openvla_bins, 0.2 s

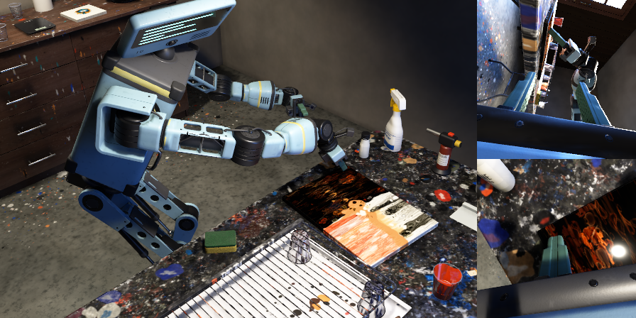R 373 27 1791, 51 60 61, 32 52 -79, 0. L 265 -153 2009, 21 55 -81, -5 -82 -57, 60. Camera 1830, -5 -82 -57

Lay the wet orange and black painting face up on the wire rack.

128 124 125 128 128 128 2 128 128 128 128 128 128 139
